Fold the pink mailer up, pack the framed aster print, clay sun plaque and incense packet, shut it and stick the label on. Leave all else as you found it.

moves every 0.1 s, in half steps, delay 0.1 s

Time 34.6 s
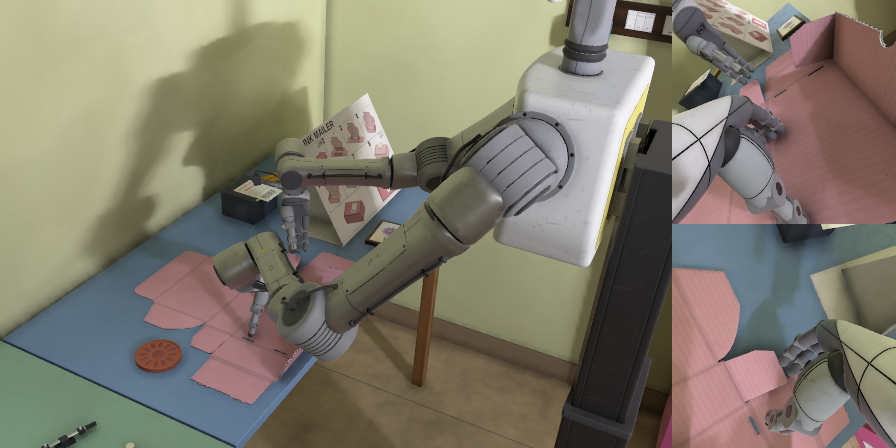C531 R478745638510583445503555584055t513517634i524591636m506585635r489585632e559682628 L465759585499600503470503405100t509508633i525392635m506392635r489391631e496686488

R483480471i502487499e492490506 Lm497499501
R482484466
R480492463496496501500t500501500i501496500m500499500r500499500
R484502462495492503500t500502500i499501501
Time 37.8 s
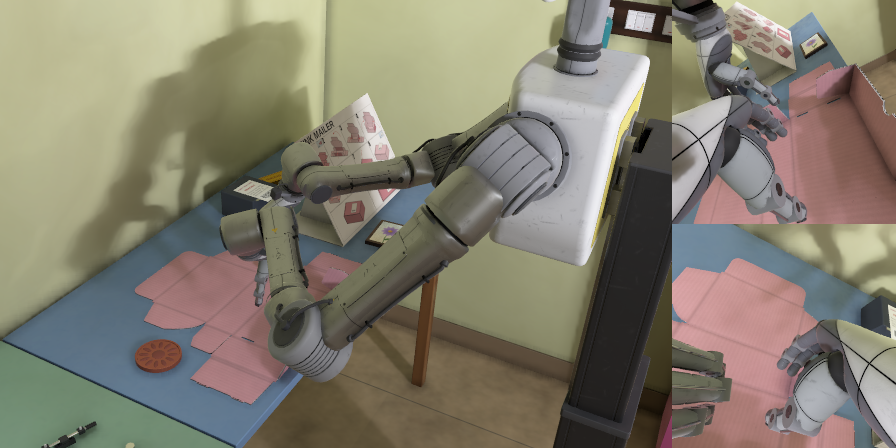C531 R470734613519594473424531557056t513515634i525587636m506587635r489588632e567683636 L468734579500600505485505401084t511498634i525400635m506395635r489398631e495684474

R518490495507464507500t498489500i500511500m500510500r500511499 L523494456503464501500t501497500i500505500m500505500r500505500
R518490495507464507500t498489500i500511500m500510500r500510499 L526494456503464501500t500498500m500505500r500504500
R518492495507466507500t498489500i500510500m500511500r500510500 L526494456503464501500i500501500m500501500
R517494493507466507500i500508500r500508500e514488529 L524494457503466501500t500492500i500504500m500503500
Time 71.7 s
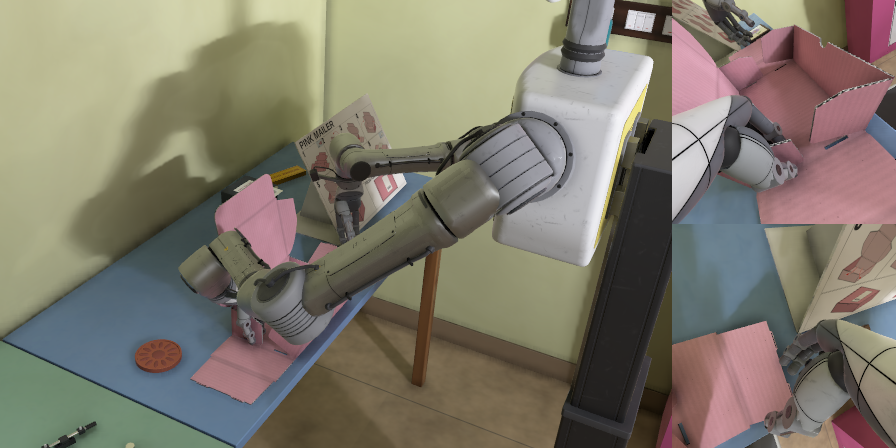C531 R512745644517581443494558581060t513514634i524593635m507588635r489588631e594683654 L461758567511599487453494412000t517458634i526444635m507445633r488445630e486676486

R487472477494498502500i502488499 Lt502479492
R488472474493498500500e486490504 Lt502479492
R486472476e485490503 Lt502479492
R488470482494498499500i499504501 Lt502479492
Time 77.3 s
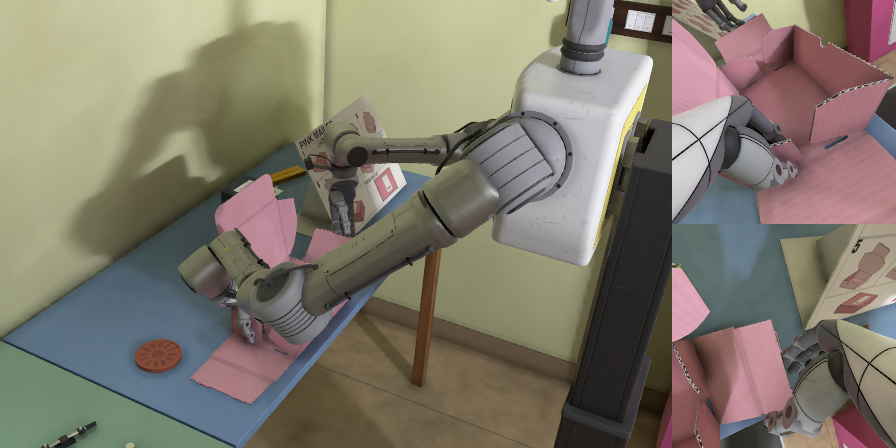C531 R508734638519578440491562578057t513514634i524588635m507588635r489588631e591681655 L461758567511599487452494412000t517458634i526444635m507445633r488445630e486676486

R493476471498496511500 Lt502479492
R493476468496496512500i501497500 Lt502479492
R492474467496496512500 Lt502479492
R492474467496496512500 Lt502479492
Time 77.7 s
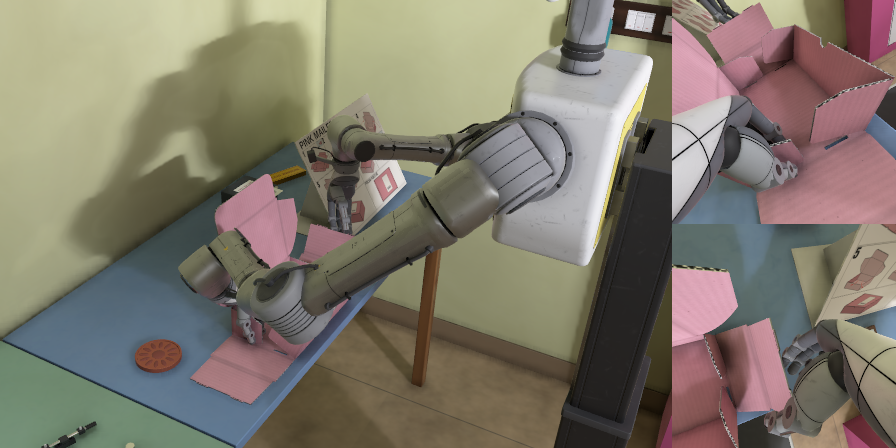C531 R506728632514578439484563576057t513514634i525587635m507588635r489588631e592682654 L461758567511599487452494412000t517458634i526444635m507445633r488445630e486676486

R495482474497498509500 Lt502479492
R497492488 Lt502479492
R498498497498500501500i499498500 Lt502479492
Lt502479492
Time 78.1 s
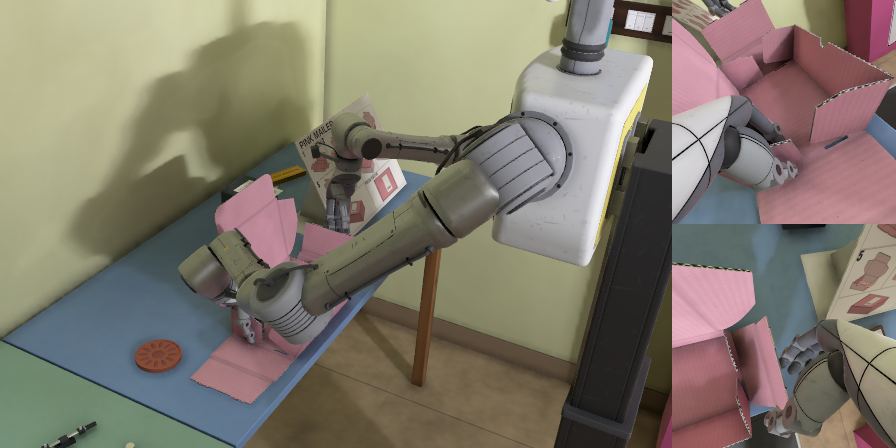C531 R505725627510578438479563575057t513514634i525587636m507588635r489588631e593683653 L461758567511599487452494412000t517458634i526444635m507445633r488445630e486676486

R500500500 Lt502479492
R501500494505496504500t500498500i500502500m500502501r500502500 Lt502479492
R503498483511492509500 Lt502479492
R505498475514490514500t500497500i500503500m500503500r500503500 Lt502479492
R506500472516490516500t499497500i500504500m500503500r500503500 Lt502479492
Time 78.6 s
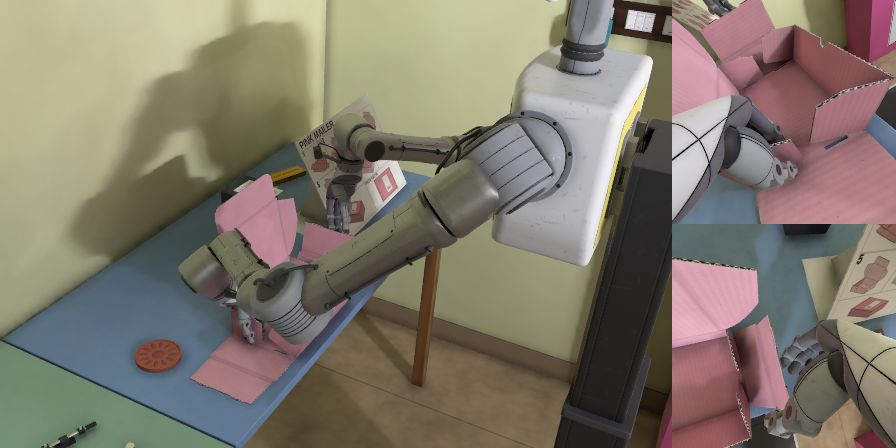C531 R506725626509580441475559577060t512513634i525589636m507589636r489590631e594684653 L461758567511599487452494412000t517458634i526444635m507445633r488445630e486676486

R506500472517490515500r500503500 Lt502479492
R506500472516488513500t499496500i500505500m500504500r500504500 Lt502479492
R506500472514488514500i500502500m500503500 Lt502479492
R506500472514490514500t499495500i500504500m500505500r500505500 Lt502479492
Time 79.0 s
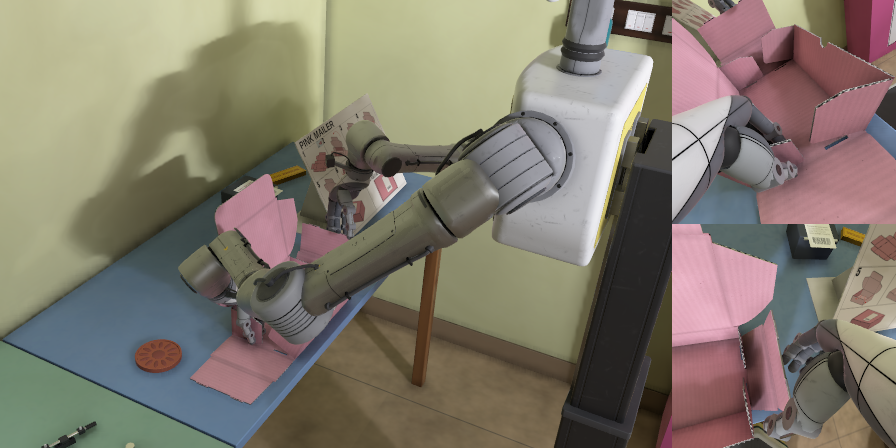C531 R507725621503588453462545581068t512510634i525595635m507593636r489593631e598686652 L461758567511599487452494412000t517458634i526444635m507445633r488445630e486676486

R506500472517490515500m500503500r500503500 Lt502479492
R504500473517488515500t499495500i501504500m500505500r500505500e509504499 Lt502479492
R504500473514488514500e510504501 Lt502479492
R507500474514490514500t499495500i501503500m500505500r500505500e512506497 Lt502479492
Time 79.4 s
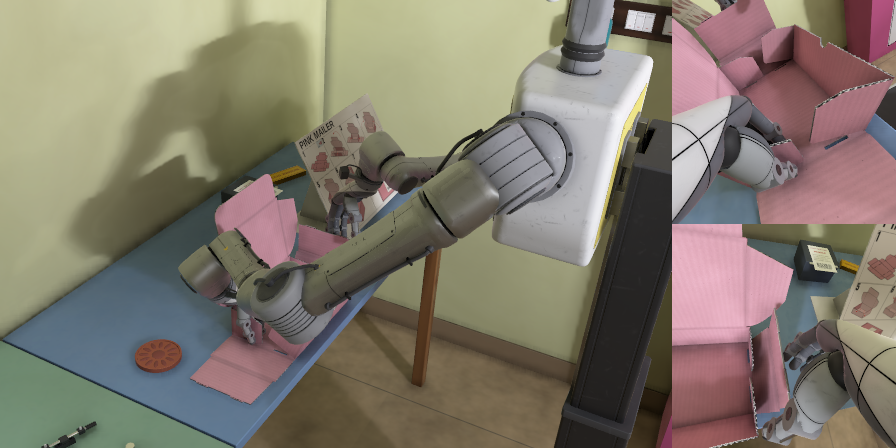C531 R508725616496593464451529582079t511504634i525601635m507598636r489598631e601687651 L461758567511599487452494412000t517458634i526444635m507445633r488445630e486676486

R508502476517490515500i500502500 Lt502479492
R506506477518488517500 Lt502479492
R507510481519490518500t499496500i500503500m500504500r500504500 Lt502479492
R506514487522490522500 Lt502479492
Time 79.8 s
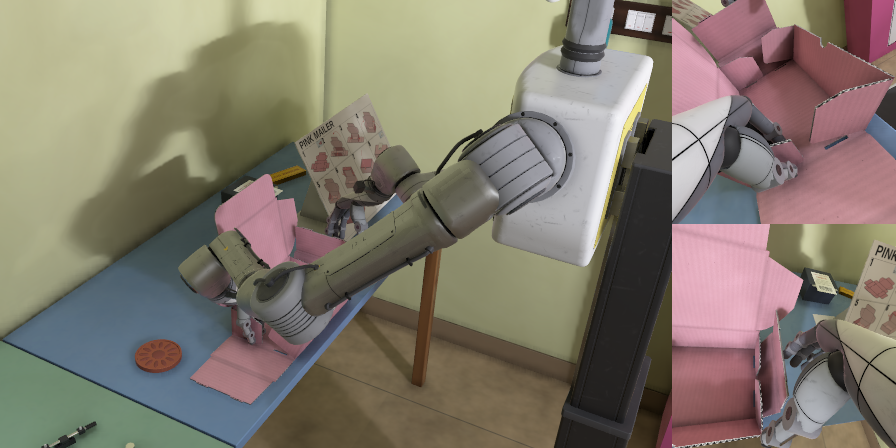C531 R509725611488596476442512581089t510499634i525606635m507602636r489603631e604689650 L461758567511599487452494412000t517458634i526444635m507445633r488445630e486676486

R506518487523488523500 Lt502479492
R507520488523488523500 L502520496t502479492
R507520488521490524500i500498501e528506496 Lt502479492
R507520488521490524500i500497501e526504495 Lt502479492
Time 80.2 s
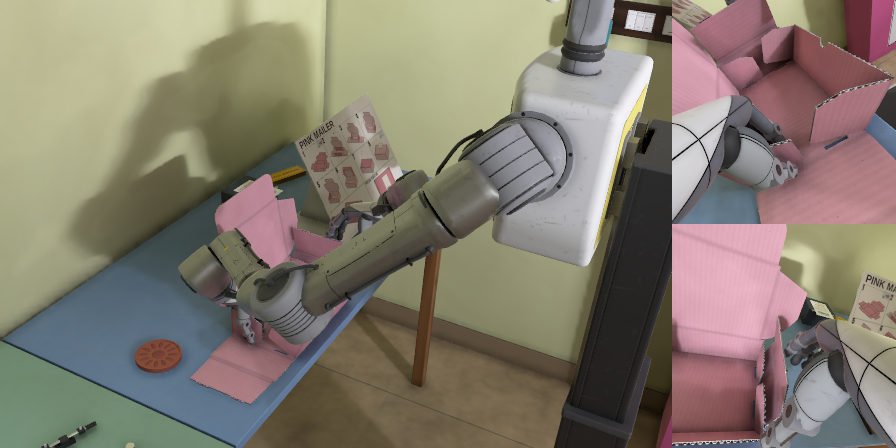C531 R510728609473596492436488576096t510496634i525610635m507606636r489606631e609691648 L461758567511599487452494412000t517458634i526444635m507445633r488445630e486676486

R507520488524490525500i500496501e524506493 Lt502479492
R508522490524488525500i500496501 Lt502479492
R506522491523488523500 Lt502479492
R506522491523490523500t500500499i501497500 Lt502479492
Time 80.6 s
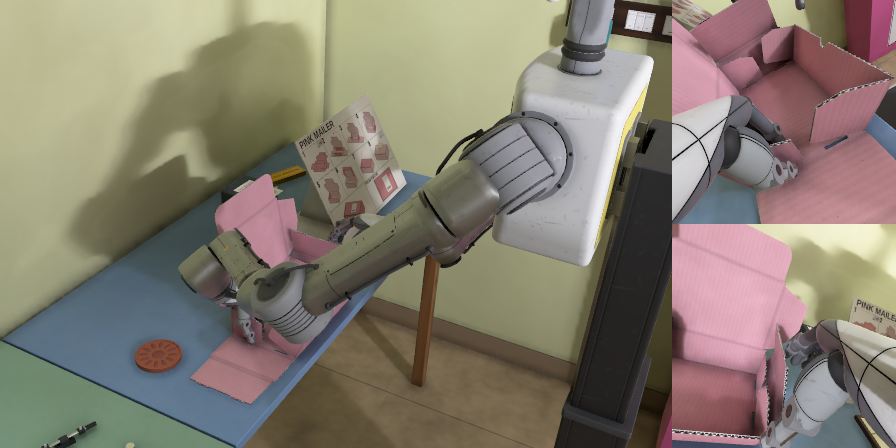C531 R511731607457590504434466568095t510496634i525608635m507606636r489607631e615693647 L461758567511599487452494412000t517458634i526444635m507445633r488445630e486676487

R506522491523492523500i501497500 Lt502479492
R506522491522494526500e503508491 Lt502479492
R504520492521496524500e496508491 Lt502479492
R498518494518496519500 Lt502479492
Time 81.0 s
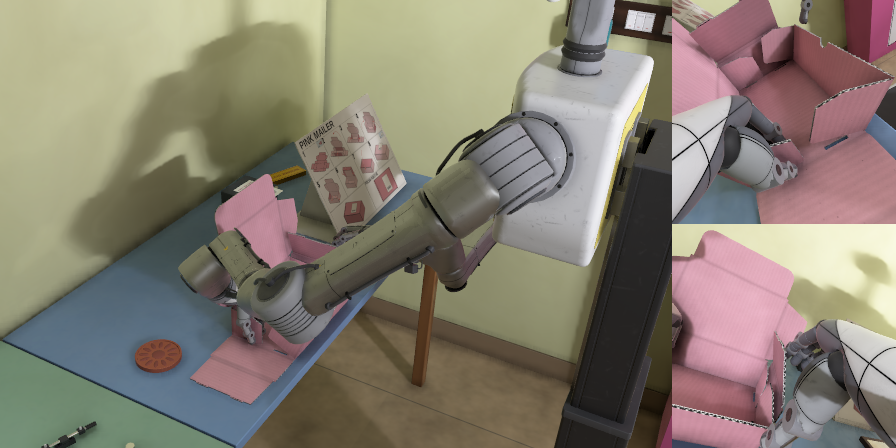C531 R512736605439577517440441554093t510496633i525606635m507606636r489607631e617694644 L461758567511599487452494412000t517458634i526444635m507445633r488445630e486676487

R486512497512496511500 Lt502479492
R469506504503496501500 Lt502479492
R456500506497498492500 Lt502479492
R452496503495498489500 Lt502479492
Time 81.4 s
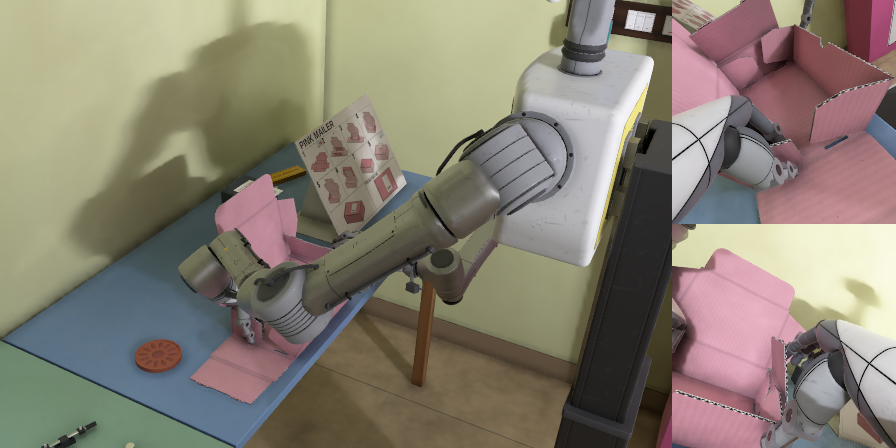C531 R509738605432570522444431546094t510495633i525605635m507606636r489607631e614696642 L461758567511599487452494412000t517458634i526444635m507445633r488445630e486676487

R455498494493496486500t500501501i500501500 Lt502479492
R460502483489494481500t500502501e465496502 Lt502479492
R466506477487492477500t500503501e465492504 Lt502479492
R469510479487490473500t501504501 Lt502479492
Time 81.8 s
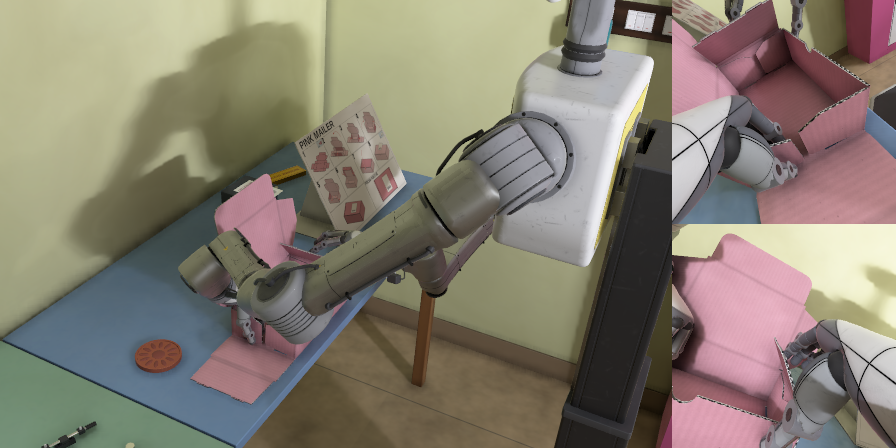C531 R501738604438576518438438548096t509493633i524605635m507606636r489607631e608695642 L461758567511599487453494412000t517458634i526444635m507445633r488445630e486676487

R476512485489490469500t501505501i501500500 Lt502479492
R479512490491490468500 Lt502479492
R484514494492490467500 Lt502479492
R485514496494488466500t501504501e457476519 Lt502479492
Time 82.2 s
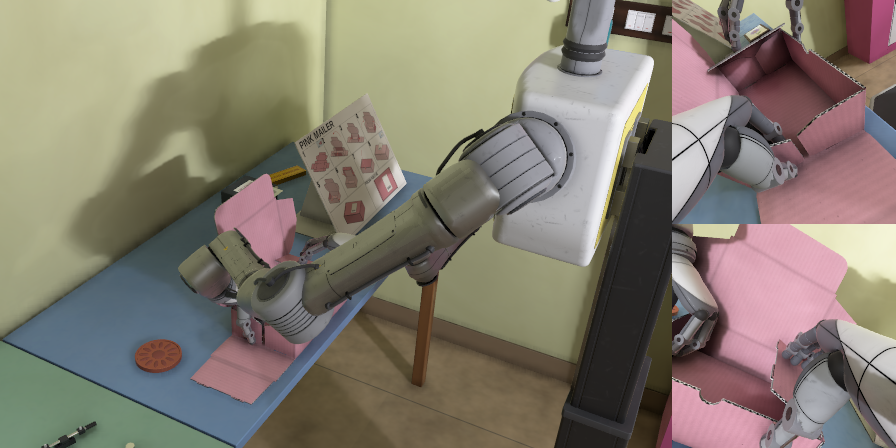C531 R496741600457590505422460547095t509495634i524606635m507606635r489607631e601693644 L461758567511599487453494412000t517458634i526444635m507445633r488445630e486676487

R487514499497486466500e453472524 Lt502479492
R492514503498486468500e456468524 Lt502479492
R496512505498488475500 Lt502479492
R499508506500494486500 Lt502479492
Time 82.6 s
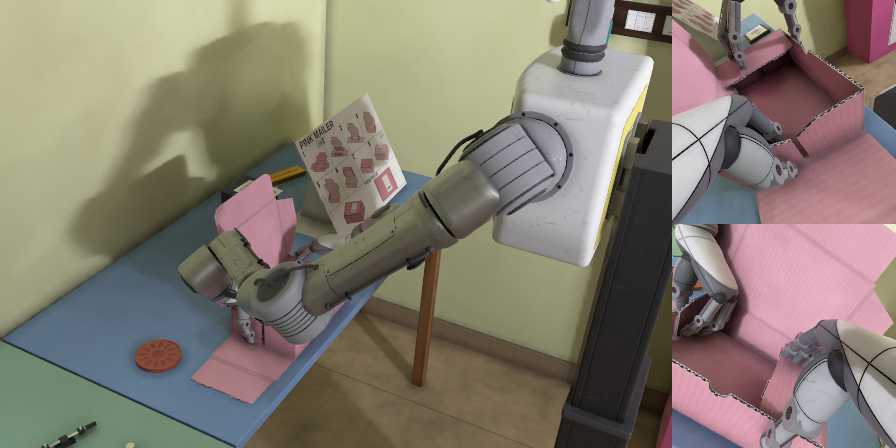C531 R494744599479598499410481540094t510496634i525606635m507607635r489607631e592687648 L461758567511599487453494412000t517458634i526444635m507445633r488445630e486676487

Lt502479492
Rt500502500 Lt502479492
Lt502479492
R501500504498494494500 Lt502479492
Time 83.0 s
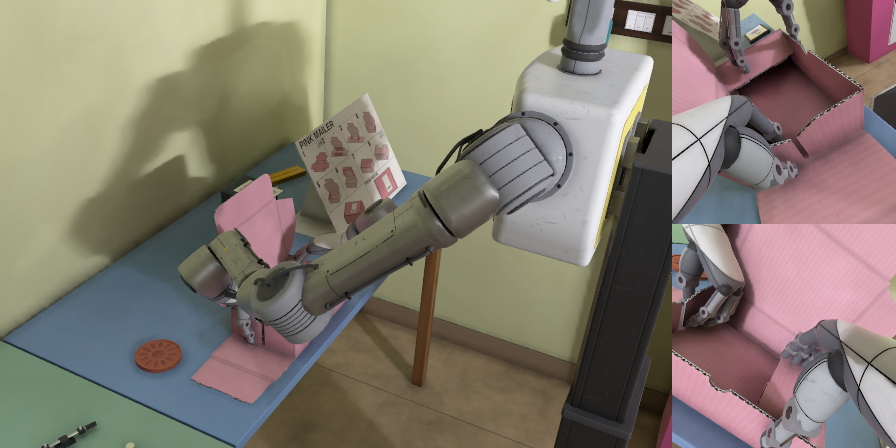C531 R494745599485599499408486537093t510497634i525606635m507606635r489608631e590686649 L461758567511599487453494412000t517458634i526444635m507445633r488445630e486676487

R503496508498486482500t500501500r499498501 Lt502479492
R504494509498480475500 Lt502479492
R505494511499476474500 Lt502479492
R504492509498476472500t500501500 Lt502479492
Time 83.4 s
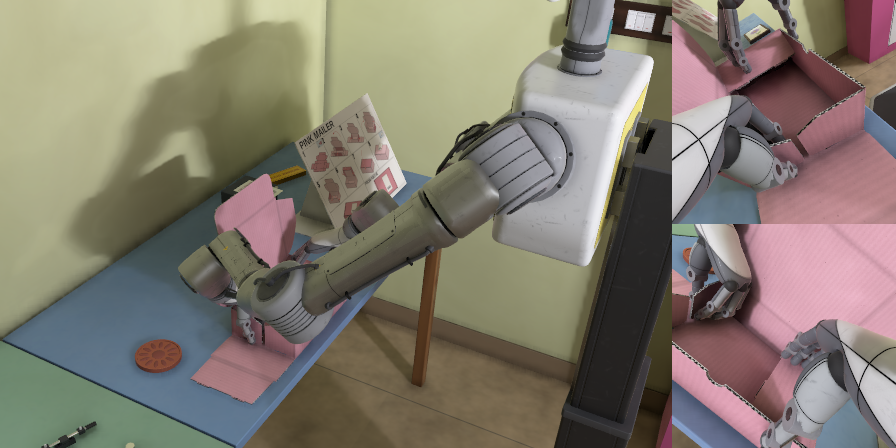C531 R495744600495600498404496529093t510497634i525606635m507606635r489608631e587681653 L461758567511599487453494412000t517458634i526444635m507445633r488445630e486676487

R504492509498476472500t500500499r500497501 Lt502479492
R505492511498476472500t500499500 Lt502479492
R505492511498476472500 Lt502479492
R504496509500474478500t500502501i500499500r500497500 Lt502479492
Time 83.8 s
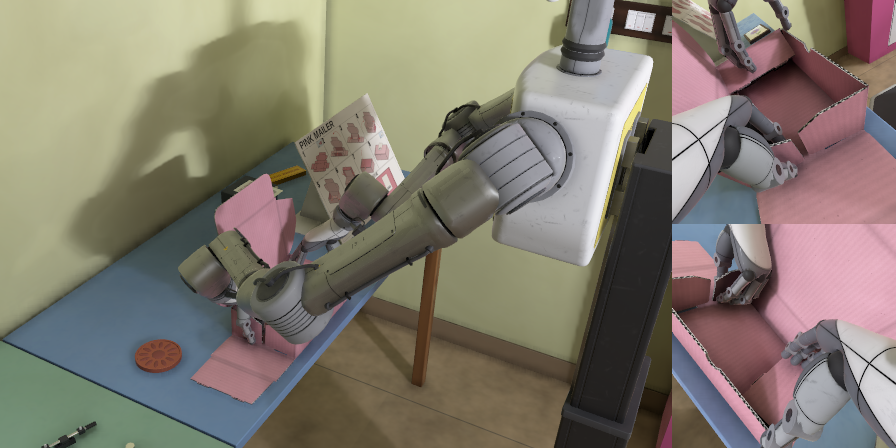C531 R497742602512599498402512513093t510497633i525606635m507606636r488607632e579670659 L461758567511599487452494412000t517458634i526444635m507445633r488445630e486676487

R501500512502472489500t500508501i500496501m500499500e475460517 Lt502479492
R496504515502468496500t501514501i499493501m500497500 Lt502479492
R495506518501466502500t501520500i499490501m500494500r500499500 Lt502479492
R495506518502466503500t501525499i499487501m500492500r500498500 Lt502479492
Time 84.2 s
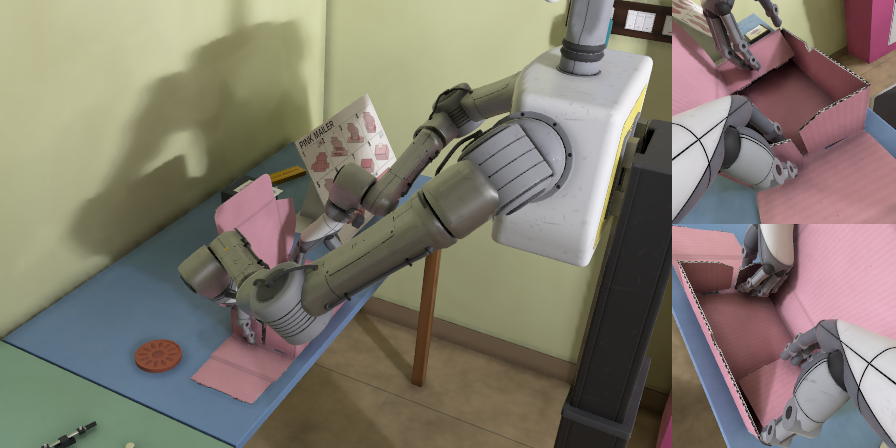C531 R497742605524597505403524490083t511504635i525602636m507605635r489604632e573662663 L461758567511599487452494412000t517458634i526444635m507445633r488445630e486676486

R495506518502468503500t499491499i501503499m500498500 Lt502479492
R493510519502468503500t498484499m500501500r500498500 Lt502479492
R494514521502466503500t497480498m499503500 Lt502479492
R495508518502466503500t499496499i500499500m499499500r500497500 Lt502479492
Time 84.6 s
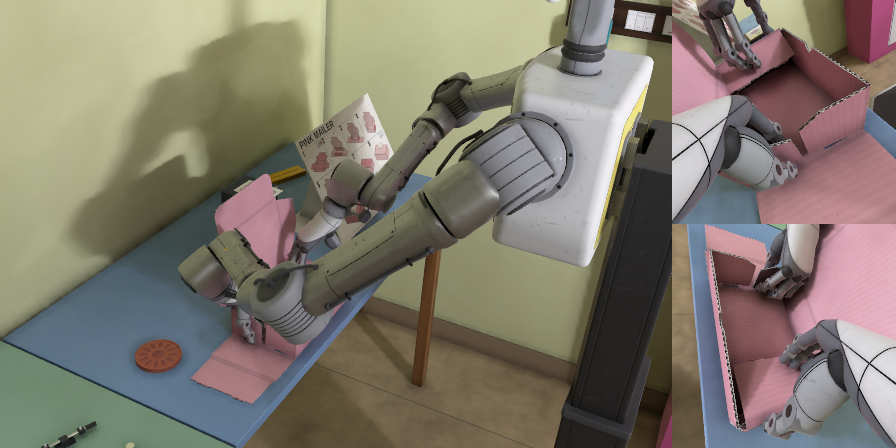C531 R496743608519597512408522466077t511506635i525599636m507599635r489602632e572657665 L461758567511599487452494412000t517458634i526444635m507445633r488445630e486676487

R495506518502466503500t500503500 Lt502479492
R494506516502468503500i500497500m500496500r500498500 Lt502479492
R493506514502470503500i500501499m500499500r500497500 Lt502479492
R492506510501472504500t500510500i500496500m500497500r500495500 Lt502479492
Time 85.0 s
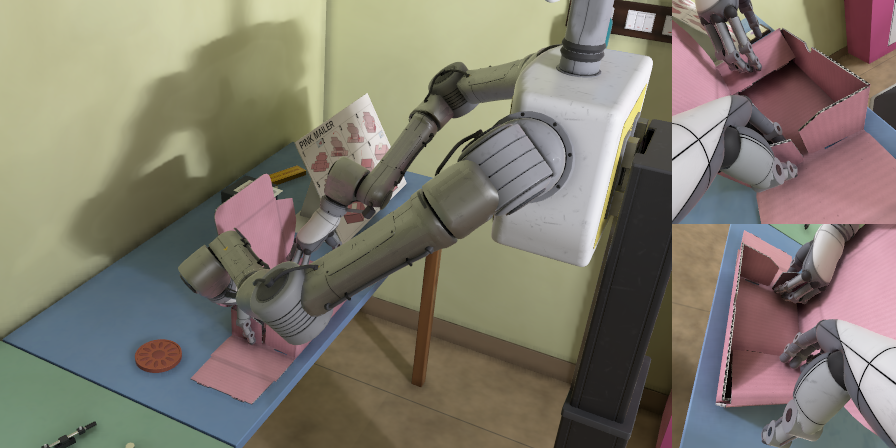C531 R495744612512598518420520444080t511502634i525598636m507599635r489599632e570651667 L461758567511599487452494412000t517458634i526444635m507445633r488445630e486676486

R489506509501476504500t501525499i499487500m499493500 Lt502479492
R490506507499478503500t502529498i499484500m499490500r500495500e476474497 Lt502479492
R489504505498478504500t502534493i499478498m499484499e473470496 Lt502479492
R488504508498478504500t498489501i501501500m500494501r500495500 Lt502479492
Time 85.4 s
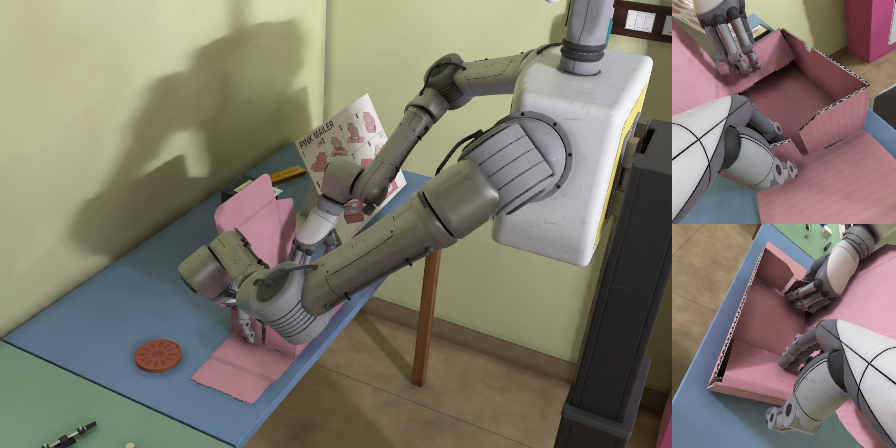C531 R493745614505598519432518429050t514524634i524587636m507594635r489594631e567646667 L461758567511599487452494412000t517458634i526444635m507445633r488445630e486676486

R488506508498476504500t497482501i501506500m500499501 Lt502479492
R486506504499476503500t497481501i501507500m500500501r500496500 Lt502479492
R489506505501478504500t499495500i500501500r500497500 Lt502479492
R493504504499482503500t500502500 Lt502479492
